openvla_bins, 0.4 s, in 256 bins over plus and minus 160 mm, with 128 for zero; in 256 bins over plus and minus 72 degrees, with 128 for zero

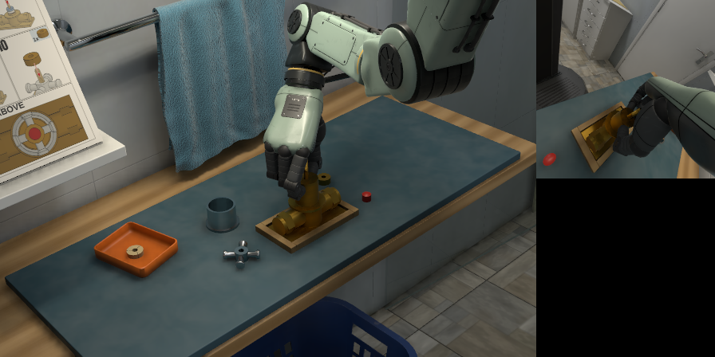R 59 16 1345, 6 85 53, -38 51 -77, 19, tips 22 29 128, 23 81 130, 8 52 86, -13 48 77. Camera 814, -6 -85 -53

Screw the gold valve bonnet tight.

128 128 129 130 161 149 7 130 143 121 131 115 120 128 128 124 128 128 125
